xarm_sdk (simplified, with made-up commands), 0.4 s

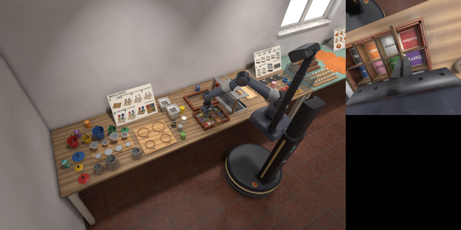R 394 446 80, -20 -1 -98, 0 100 -1, 5. Base. Camera -680 1373 1510, 62 -32 -72, -45 -89 1
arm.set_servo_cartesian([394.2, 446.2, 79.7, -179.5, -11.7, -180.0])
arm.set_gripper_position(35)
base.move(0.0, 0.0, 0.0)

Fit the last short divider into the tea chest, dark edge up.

arm.set_servo_cartesian([395.7, 446.5, 74.6, -179.8, -11.5, -179.9])
arm.set_gripper_position(0)
base.move(0.1, 0.1, 0.0)
